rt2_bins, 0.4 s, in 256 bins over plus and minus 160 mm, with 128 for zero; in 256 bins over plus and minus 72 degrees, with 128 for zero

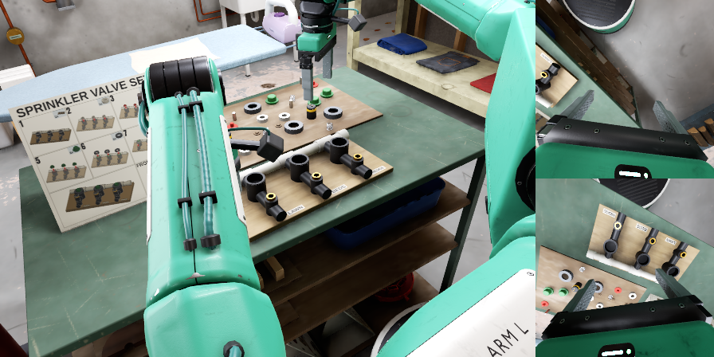R 490 -196 245, 0 0 -100, 8 100 0, 110. L 500 287 240, 0 0 -100, 0 100 0, 110. Base. Camera 255 620 629, 34 -72 -61, -93 -37 -8

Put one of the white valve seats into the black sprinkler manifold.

0 171 71 94 128 128 107 91 128 128 128 128 128 128 0 128 128 128
